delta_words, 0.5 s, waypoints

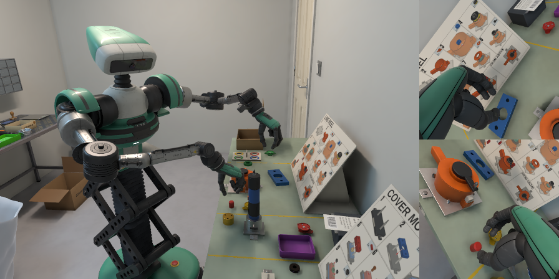R 54 552 963, 0 100 1, 93 0 37, 34, tips 15 22 125, 24 71 125, 6 71 125, -10 40 66, -21 39 60. L 229 439 1135, 0 100 1, -85 0 52, 23, tips 15 -28 124, 24 -65 125, 6 -66 126, -10 -40 66, -21 -39 60. Base. Camera 621, -2 33 94, 100 5 0

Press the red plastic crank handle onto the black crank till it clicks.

R right 2 down 36 near 4 cw 1 open 1t500499499i500500500m500500500r500500499l500500500 L away 1 open 1t500499500i500500500m500500500r500500500l500500499 B500500500
